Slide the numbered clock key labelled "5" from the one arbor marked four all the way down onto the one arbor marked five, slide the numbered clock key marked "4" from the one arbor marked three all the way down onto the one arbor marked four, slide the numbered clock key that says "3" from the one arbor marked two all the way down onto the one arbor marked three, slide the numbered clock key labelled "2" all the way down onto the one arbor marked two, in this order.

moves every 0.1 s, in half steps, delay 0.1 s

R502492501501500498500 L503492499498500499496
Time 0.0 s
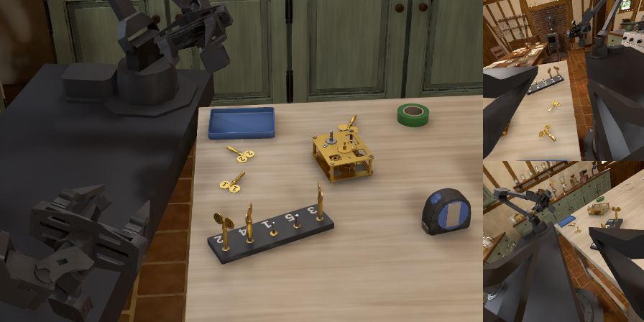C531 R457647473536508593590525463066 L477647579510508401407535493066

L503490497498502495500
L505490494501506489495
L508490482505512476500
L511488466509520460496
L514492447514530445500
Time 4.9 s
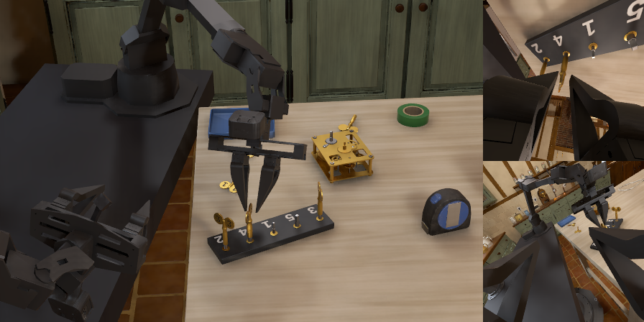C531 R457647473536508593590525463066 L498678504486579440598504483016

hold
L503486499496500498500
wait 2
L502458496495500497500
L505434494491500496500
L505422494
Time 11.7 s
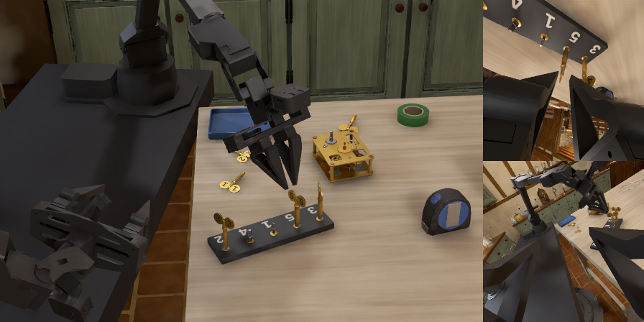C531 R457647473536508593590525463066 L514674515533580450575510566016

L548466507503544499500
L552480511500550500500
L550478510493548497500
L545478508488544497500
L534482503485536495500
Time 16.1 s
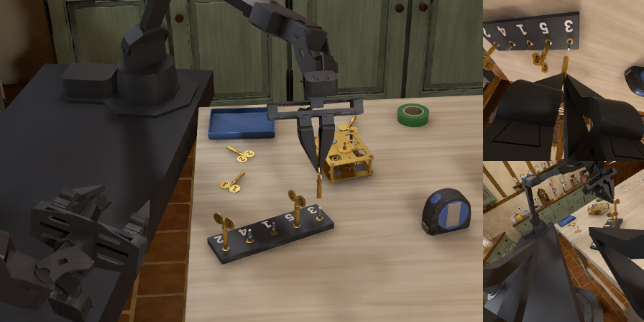C531 R457647473536508593590525463066 L524667518503578438599505512001

L377396472481538485500
L353430465481540485500
L362472465483536485500
L390506467484528488500
L437540469488518492500
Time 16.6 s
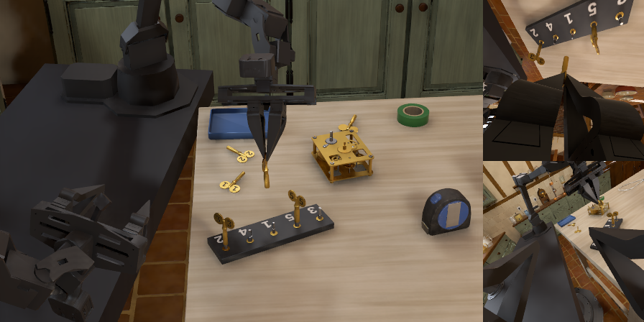C531 R457647473536508593590525463066 L500662511492573433599496485001

L478560472495508497500
L502556477
L508546482
L506514487498498499500
L503494488
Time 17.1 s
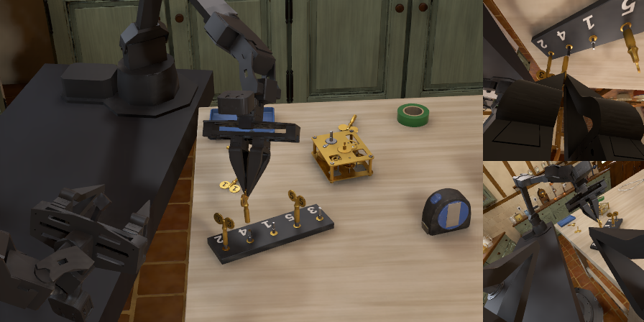C531 R457647473536508593590525463066 L497674508490573433598496481001

L502484490
hold
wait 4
L503474488
L504472486497498497500
hold
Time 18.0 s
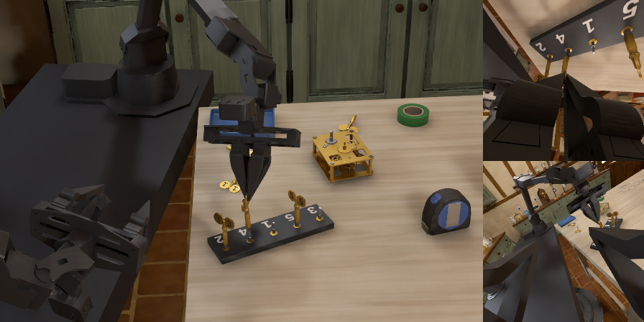C531 R457647473536508593590525463066 L498674507491574433598496482001

L501476487
L500480487
L502484486
L502484486
L502484486
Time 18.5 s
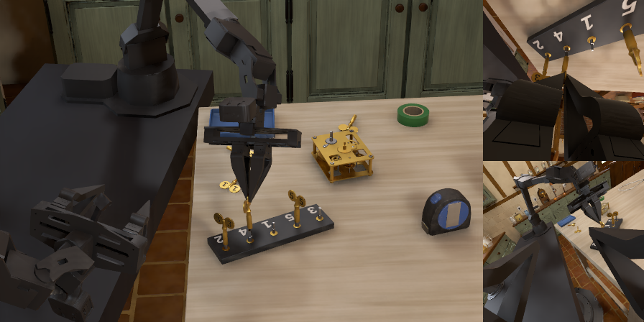C531 R457647473536508593590525463066 L498675506491574434598496482001

L501482487
L501484487
L501484487501500503500
L501486487506500507500
L501484487511498509500
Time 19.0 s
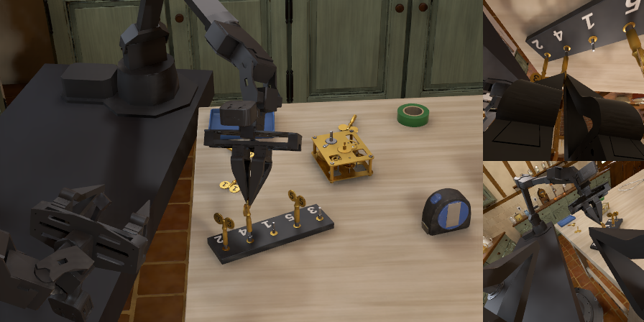C531 R457647473536508593590525463066 L498676505490575435598498483001

L501484487512498508500
L501482489508498506500
hold
hold
hold
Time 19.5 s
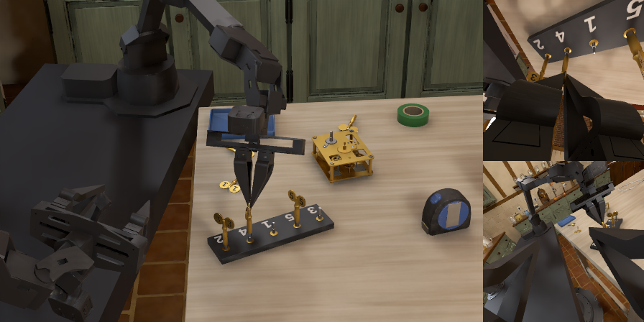C531 R457647473536508593590525463066 L497676504487579441599505484001

L504486495496502498500
L505490494
L507496494
L506496496
L506494496496500498500
L505492498
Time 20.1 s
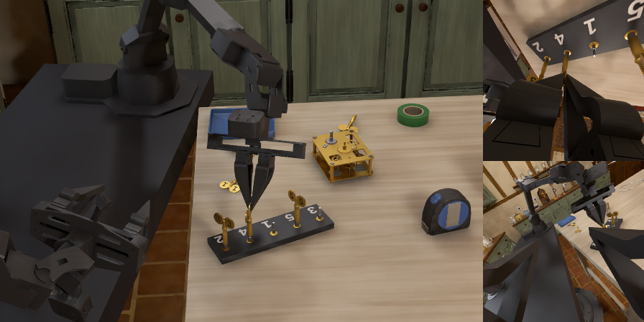C531 R457647473536508593590525463066 L498677504486579441598505483001

hold
hold
L505476503489498495500
L507460503482498492500
L508452502
L510448498
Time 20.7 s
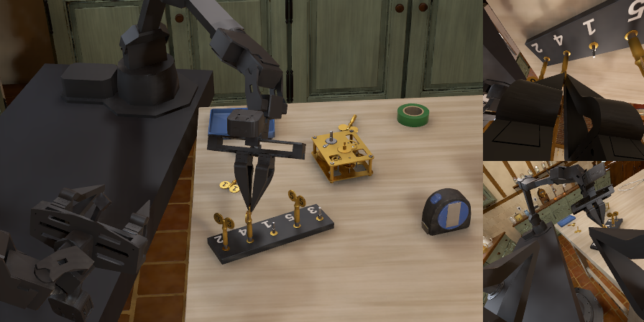C531 R457647473536508593590525463066 L498678505487577438598502483001

hold
hold
L509448495492498494515
hold
hold
hold
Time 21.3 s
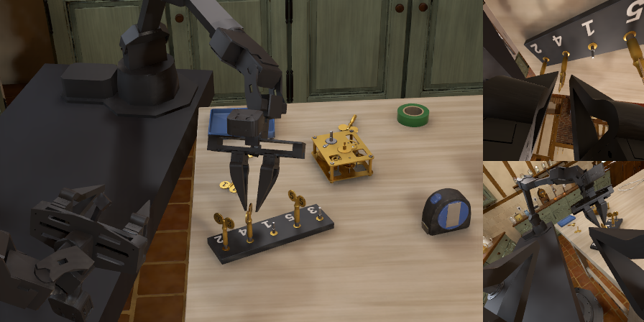C531 R457647473536508593590525463066 L498678505488578438599502483016

hold
hold
hold
L507432494
L507418494
L503402495491498496500
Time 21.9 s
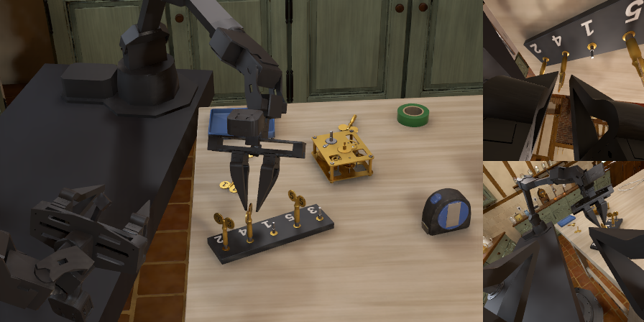C531 R457647473536508593590525463066 L498678505488578438599502484016

L497394492495492497500
L487408490505480503500
L475432486516466508500
L464448483521452507500
L456464480522442504500
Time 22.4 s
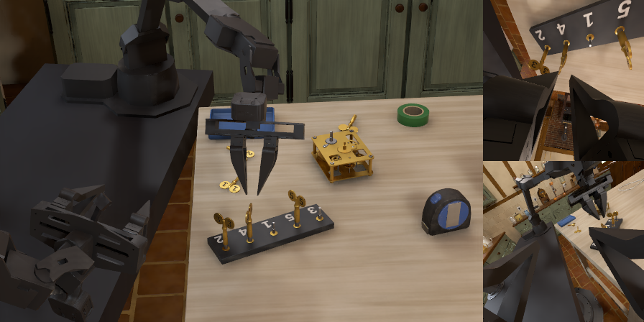C531 R457647473536508593590525463066 L498669505492581442600507496016

L456478480520436500500
L458482481512432497500
L464488483503428493500
L467490485496428489500
L471478487486434487500
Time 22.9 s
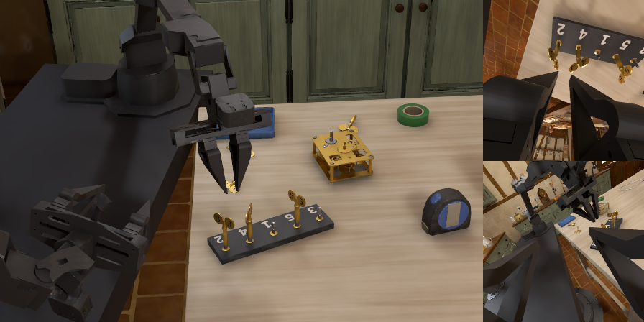C531 R457647473536508593590525463066 L488668501515589457586509550016

L474468490480444486500
L483470494477456487500
L491470496476466489500
L499470497480480491500
L501470498485490493500
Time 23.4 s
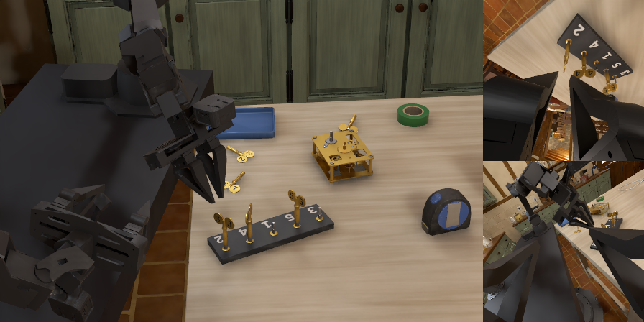C531 R457647473536508593590525463066 L483672500536584460562510578016

L503464499489496495500
hold
hold
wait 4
L501476498495500497500
L502496496496500498500
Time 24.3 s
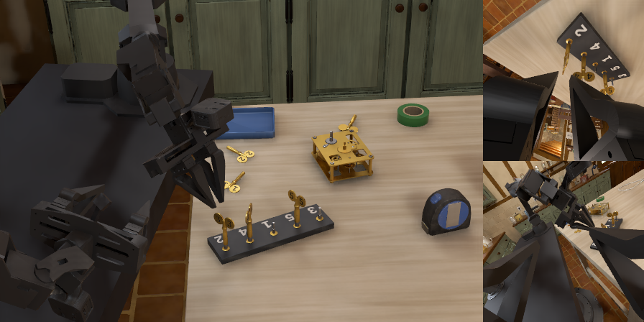C531 R457647473536508593590525463066 L484673500539583460559511580016

L502510496498498499500
L502520496
L501526498
L500522500
L498514499
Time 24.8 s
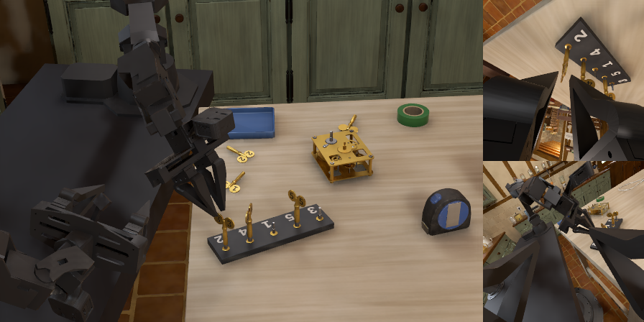C531 R457647473536508593590525463066 L484678500539583461558511581016

L499506497
L499498497
L499494497
hold
L499490497498500499484
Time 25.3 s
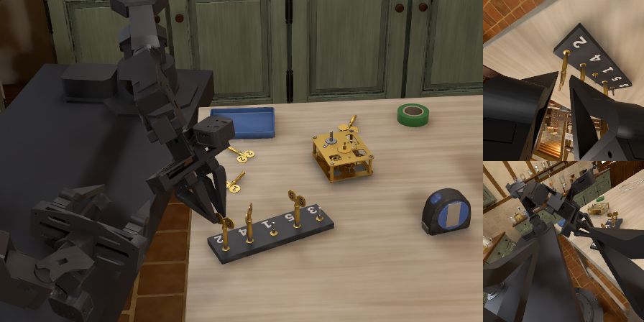C531 R457647473536508593590525463066 L484681500539583461558511581016

hold
hold
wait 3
L501464494494500499500
L502440492490502498500
L502428492
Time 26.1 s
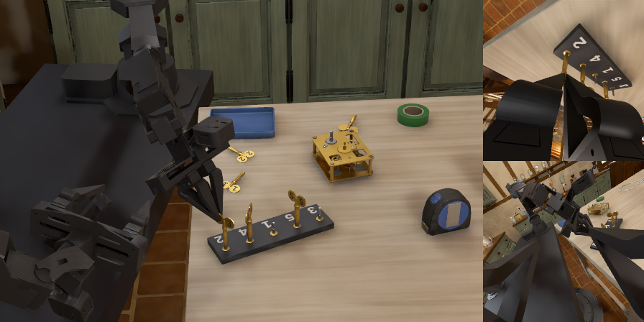C531 R457647473536508593590525463066 L484681500539583461558510581001

L501420494
L501414494
L501410494
L503396495489502499500
L508382497489508499500
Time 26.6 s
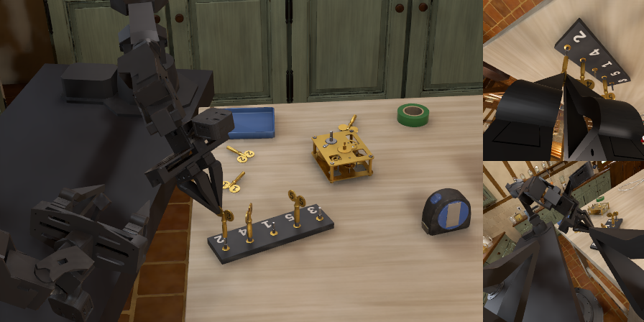C531 R457647473536508593590525463066 L484677500539584461559510580001

L524372505493520501500
L544372518497532501500
L567388535498542504500
L584406547496548505500
L591420555490550502500
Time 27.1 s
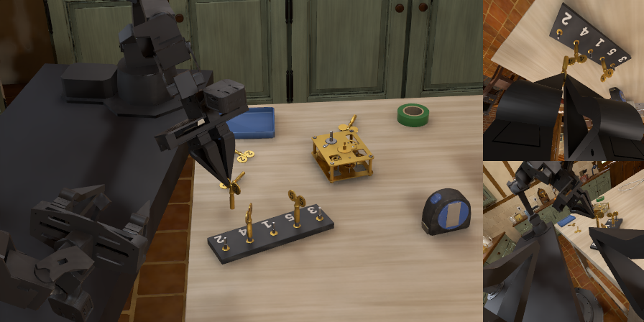C531 R457647473536508593590525463066 L491663504526587457578507562001

L591434562486548498500
L588444563479546493500
L587450560474544490500
L590456557470540484500
L594468554470534479500
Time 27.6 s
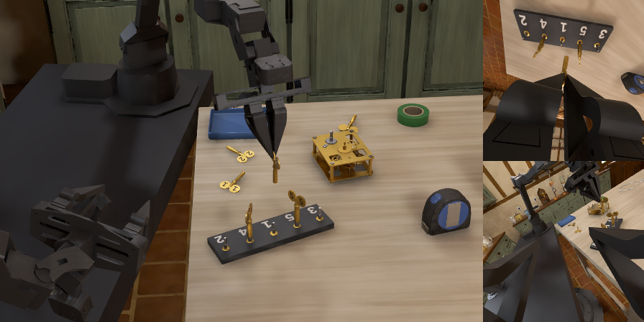C531 R457647473536508593590525463066 L510660516511582444596506529001

L588496543471526478500
L573524529476518480500
L551538508481510485500
L532544493
L516542485
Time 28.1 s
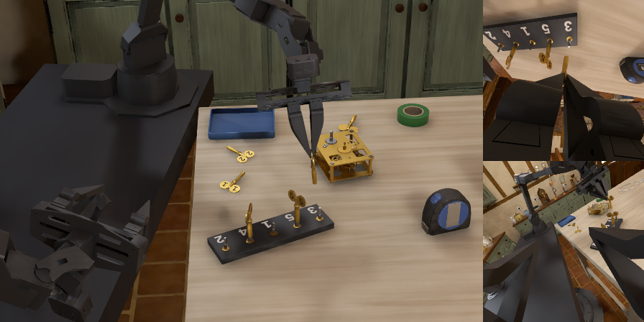C531 R457647473536508593590525463066 L525668522512573433599496514001

L509528484
hold
L503498493
hold
hold
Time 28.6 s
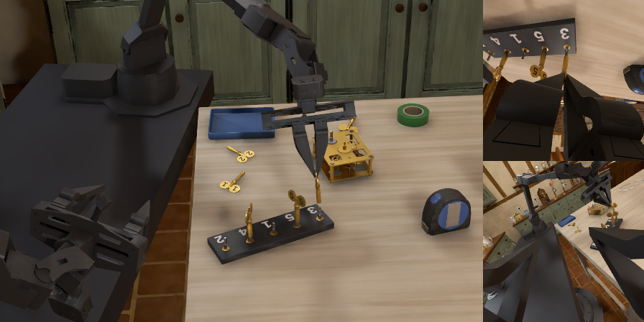C531 R457647473536508593590525463066 L526674521512573433599497514001

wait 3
L502484490497500497500
L505484485
L504484482
L503482484495500496500
L502482486
L503482488
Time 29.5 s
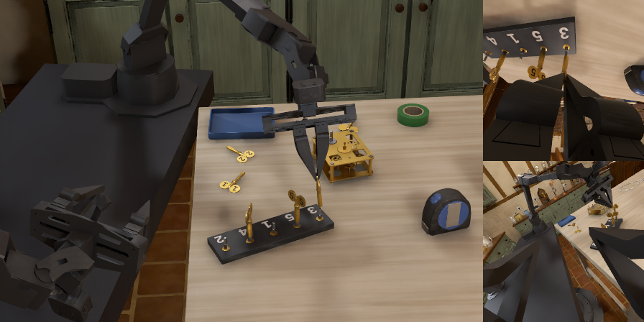C531 R457647473536508593590525463066 L526675520512573433599497514001

L504482486
hold
L506484487499500502500
L507484490505500509500
L505482489508498512500
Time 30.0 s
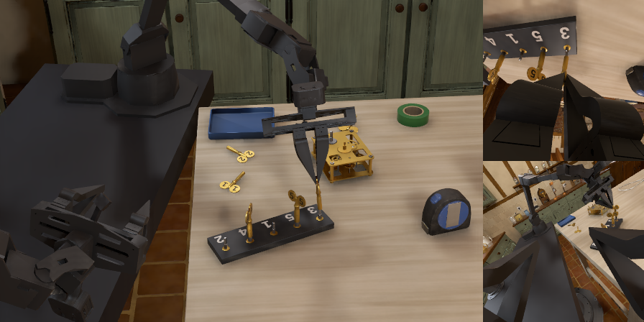C531 R457647473536508593590525463066 L526676519512574433599497514001

L505482489508498512500
L504480491505498509500
hold
hold
hold
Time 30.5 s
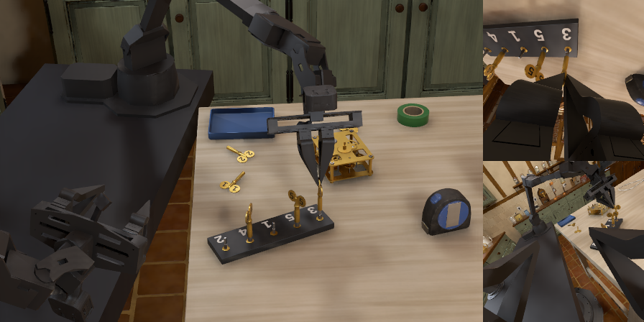C531 R457647473536508593590525463066 L526676518506578438599505516001

L504486495
L505490494496504498500
L504498495
L502500496498502499500
hold
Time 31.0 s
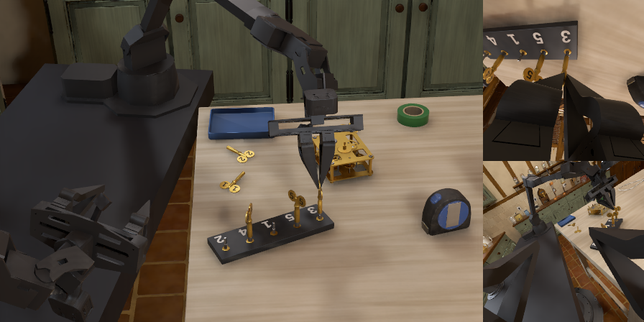C531 R457647473536508593590525463066 L526677518505579438599505514001

L501492498
hold
hold
L501490498496500498515
hold
hold
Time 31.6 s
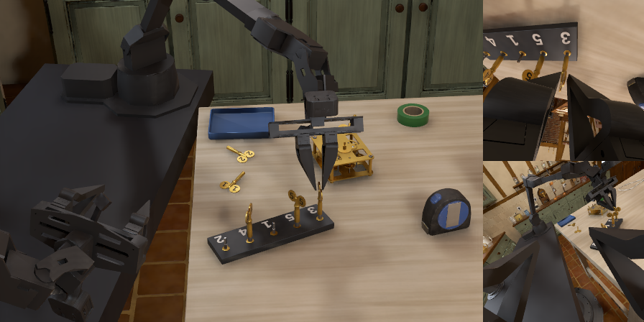C531 R457647473536508593590525463066 L526678518504579438599505514016

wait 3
L502454496495500496500
L502428496494500495500
L496418505498498504500
L487414514505496513500
L472426536519490526500
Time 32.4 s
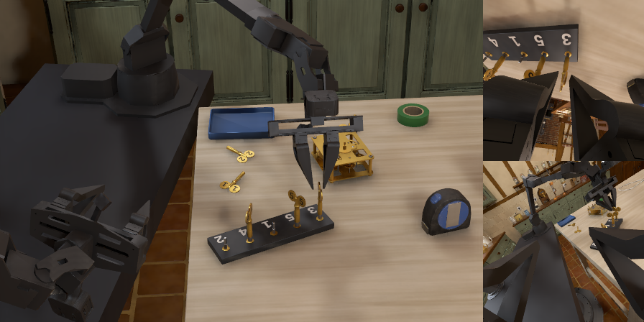C531 R457647473536508593590525463066 L525676519502580440598509515016

L460442559530486536504
L448464579541482541500
L439476593548480544504
L436480600551478541500
L434484606555478539505
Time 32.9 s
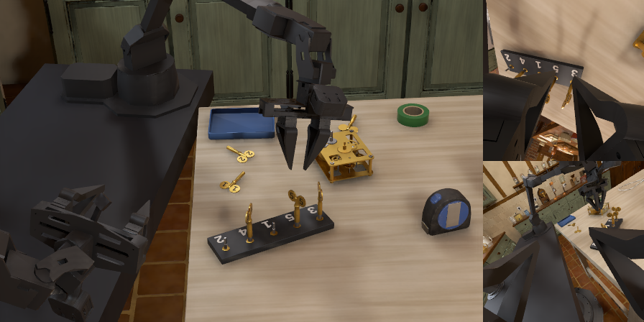C531 R457647473536508593590525463066 L516676530483591462590530531024

L429488611557476533500
L428492614561476530504
L428492612563474527500
L430496609563476525504
L435506598565476521500
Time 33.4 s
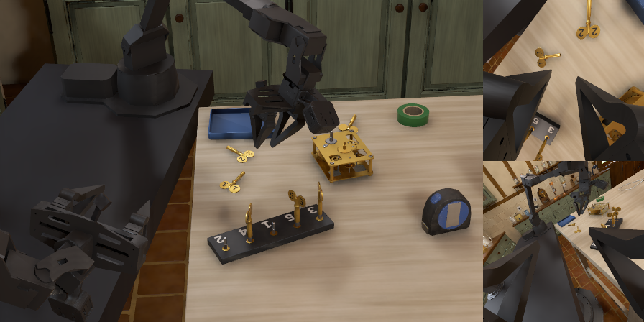C531 R457647473536508593590525463066 L502681552460592498572532562033

L443514586562480518504
L456518568553484514500
L468524551544488509500
L479528532532492508500
L487524518518496504500
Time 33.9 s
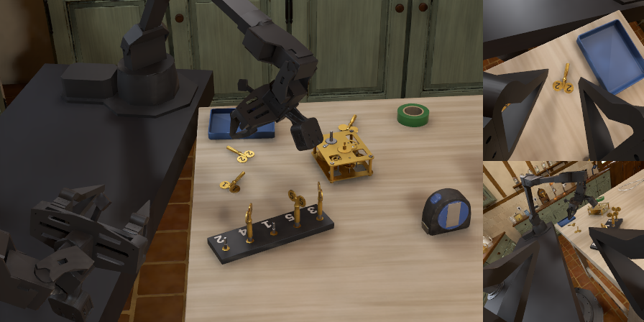C531 R457647473536508593590525463066 L491686569446579529557509582041

L494514508
hold
hold
L498498499
hold
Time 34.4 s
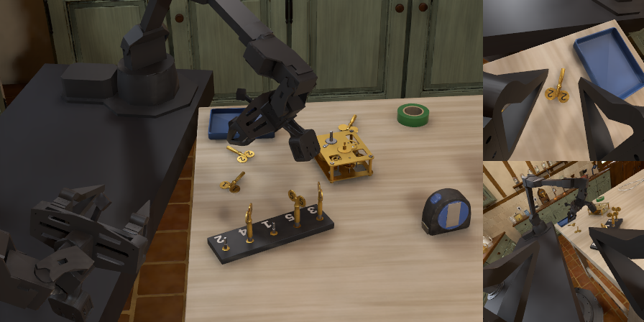C531 R457647473536508593590525463066 L490689571444576533556505583041

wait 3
L498502499498500499479
L498510499
L496520500499502497500
L493530501
L491532500
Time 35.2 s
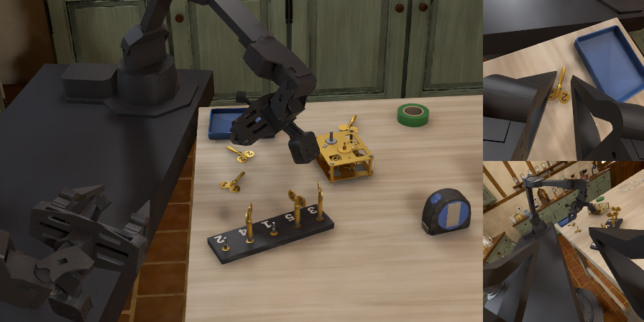C531 R457647473536508593590525463066 L489692571445577533556505583020

L493530501
L496520500
L500512500
L500506500
hold
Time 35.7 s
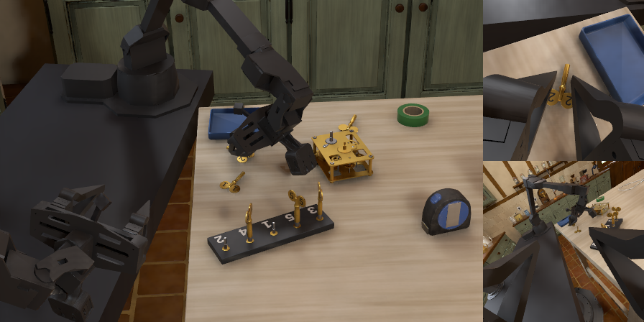C531 R457647473536508593590525463066 L488697571445577533556504583020

hold
L500496500500502500480
hold
hold
hold
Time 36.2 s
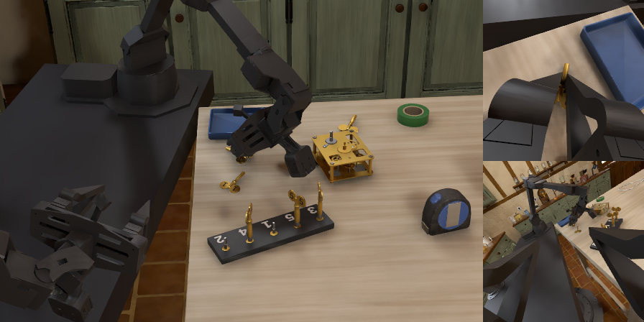C531 R457647473536508593590525463066 L488697571445576534557505582005

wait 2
L503478493495500496500
L503456488494500495500
L504434486493500490500
L506412483494500484500
L504400471498500466500
L503402460504498449500
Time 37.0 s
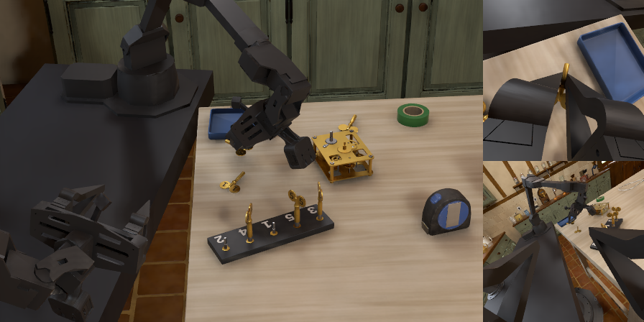C531 R457647473536508593590525463066 L488690570449579535556500583005

L499414440503498431500
L495430425499498420500
L496442412493498415500
L501450403485500414500
L505460399479502416500
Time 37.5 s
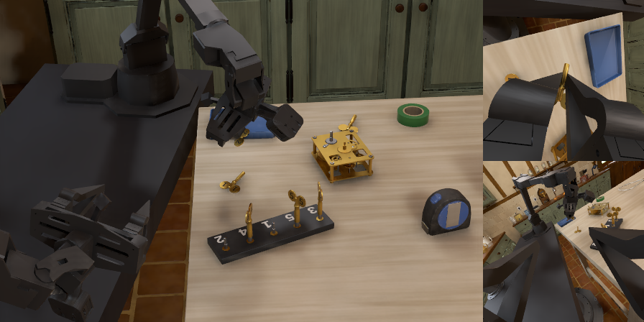C531 R457647473536508593590525463066 L487682557492592539545468584005

L506470397473504419500
L506480397467508423500
L503490398460512429500
L502490395453516434500
L498486394448518441500
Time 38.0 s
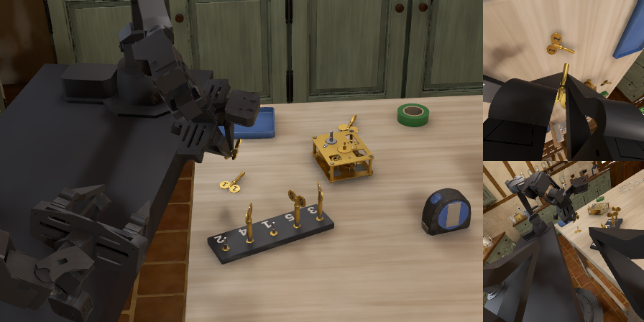C531 R457647473536508593590525463066 L487680539538590522530465589005

L497472391441524446500
L495458387434528452500
L492454388430534461500
L491450390428540469500
L493450400432544480500
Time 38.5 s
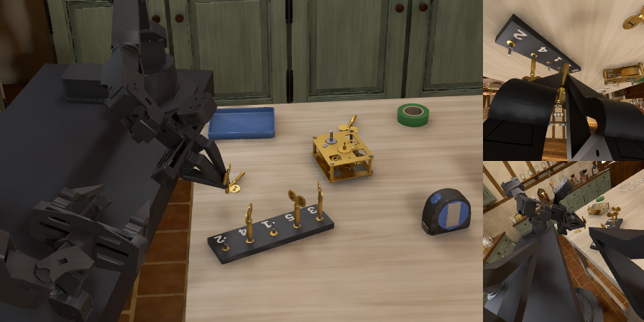C531 R457647473536508593590525463066 L486680518567572480536492593005

L496456414440544486500
L499478436455540492500
L503502455470530497500
L507508470483520499500
L507512481
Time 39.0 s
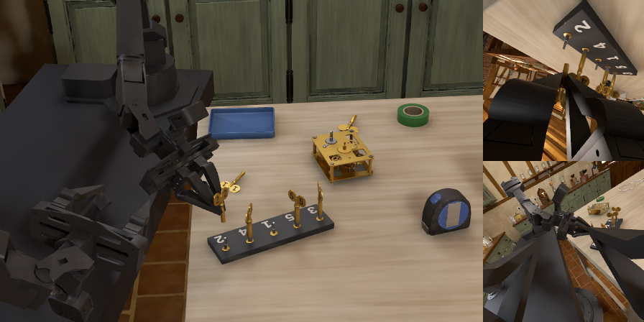C531 R457647473536508593590525463066 L486681503560555442559519579005

L503510488
hold
hold
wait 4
L503494495498504499500
L503498493498506499500
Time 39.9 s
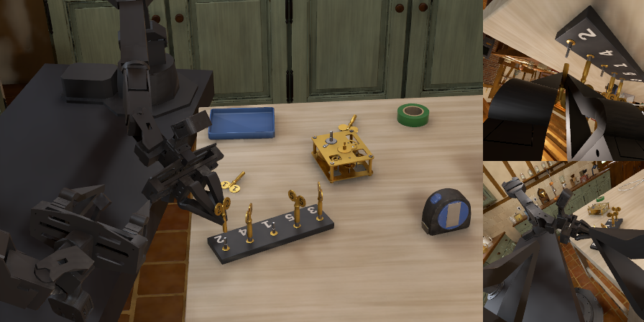C531 R457647473536508593590525463066 L486683502559555441561518577005

L504496491
L505494489496504498500
L505492489
L503490488
L503486488
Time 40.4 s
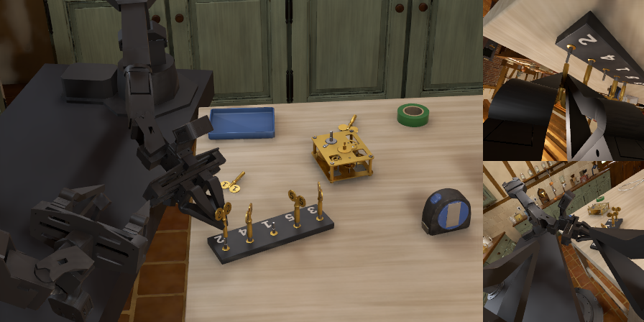C531 R457647473536508593590525463066 L486685501558555439563518576005

L504486486496500500500
L502486486502500501500
L502486486508498502500
L501488487513496501500
L501488489514494504500
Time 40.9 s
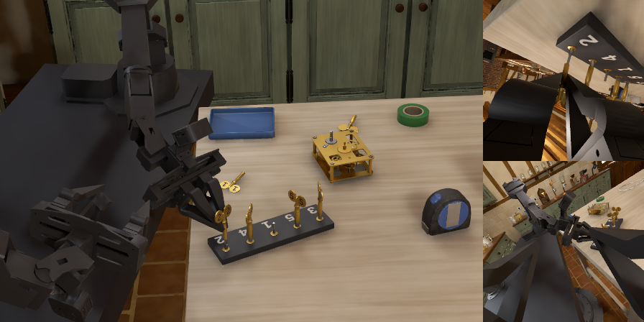C531 R457647473536508593590525463066 L486685500557556440564515575005

hold
L501490494503496503500
hold
hold
L504468502483500499500
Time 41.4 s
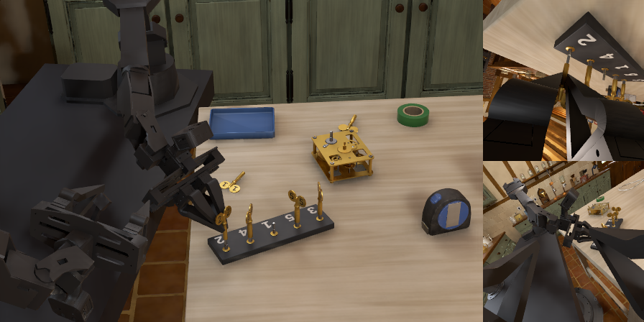C531 R457647473536508593590525463066 L486685499558561446562510578005

L507452510470500497500
L507450510470502497500
L505452503
L506470496492504494500
L503488495497502497500
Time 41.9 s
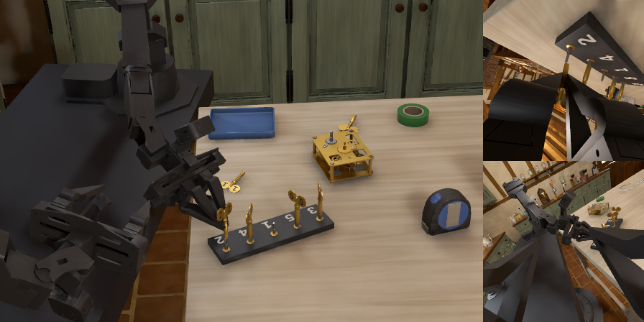C531 R457647473536508593590525463066 L487685501558555440561519577005

L504490491
L503490488496502498500
L504488486
L505486485
L504488486500500500500
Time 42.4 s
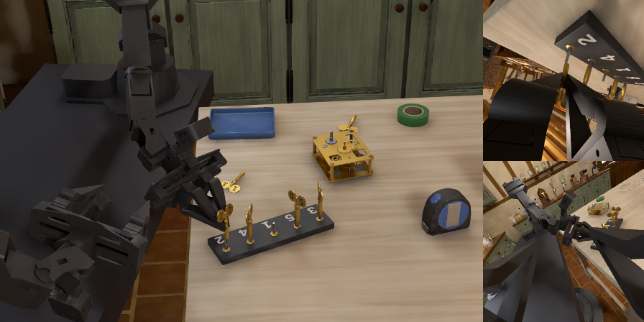C531 R457647473536508593590525463066 L487685500558555440562518576005

L500488487508500502500
L499488488514498502500
L496484489514496502500
hold
hold
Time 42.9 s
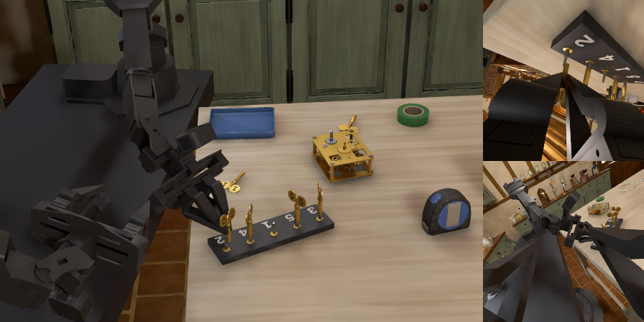C531 R457647473536508593590525463066 L487686500558561446562510578005

hold
L499462493495500497500
L500446496491502496500
L499434497486502496500
L493424501480502495500
